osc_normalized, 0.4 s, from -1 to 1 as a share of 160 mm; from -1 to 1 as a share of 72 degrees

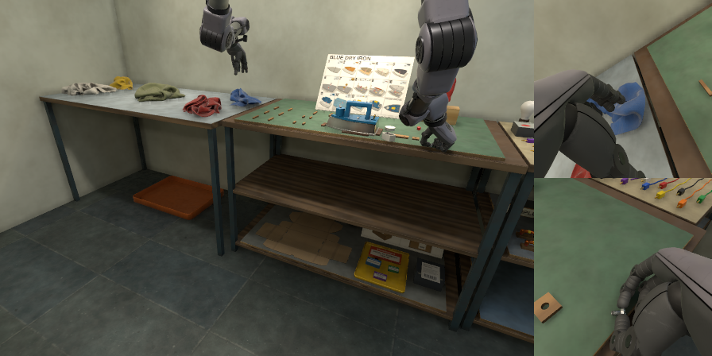R 282 -411 790, 42 21 -88, 20 -97 -14, 0, tips 16 34 108, 22 56 109, 5 43 73, -11 40 65, -27 38 58. L 592 425 985, 0 0 -100, -100 0 0, 96, tips 15 12 123, 26 -105 124, 5 -106 125, -16 -106 122, -40 -102 103. Base. Camera -838 -142 1141, 86 26 -43, 29 -96 1

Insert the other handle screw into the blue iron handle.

[0.001, 0.000, 0.068, 0.000, 0.000, 0.000, 1.00, 0.000, 0.013, -0.002, 0.000, -0.015, -0.007, 0.000, 0.000, -0.015, 0.000, 0.000, -0.014, 0.000, 0.000, -0.009, 0.000, 0.000, 0.000, 0.000, 0.000, 0.000, -1.00, 0.000, 0.000, 0.000, 0.000, 0.000, 0.000, 0.000, 0.000, 0.000, 0.000, 0.000, 0.000, 0.000, 0.000, 0.000, 0.000, 0.000, 0.000]
